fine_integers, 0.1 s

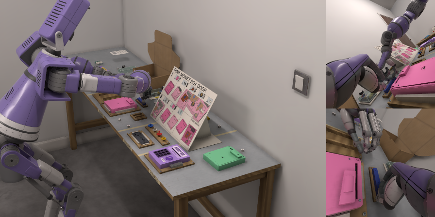R 601 79 19, 0 0 -100, 57 82 0, 0, tips 18 38 106, 19 52 108, 6 44 70, -10 41 61. L 541 180 70, 43 -57 -70, -42 56 -71, 11, tips 15 -34 125, 21 -59 126, 4 -60 125, -12 -60 122. Base. Camera -345 -2072 1122, 40 81 -44, 90 -45 0
60064,7902,1917,-9380,-29973,-13,0,1752,3813,10611,1909,5246,10785,648,4397,6958,-970,4083,6137,54082,17977,6986,-8526,25573,-10667,1065,1537,-3384,12478,2072,-5935,12584,401,-5962,12519,-1240,-6011,12169,0,0,0

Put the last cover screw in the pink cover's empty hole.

60019,7813,1916,-9381,-29971,-9,0,1756,3932,10558,1933,5104,10696,637,4390,7008,-970,4149,6205,54088,17981,6980,-8526,25573,-10666,1118,1527,-3388,12480,2083,-5996,12501,403,-5965,12516,-1238,-6004,12166,-2,-3,0
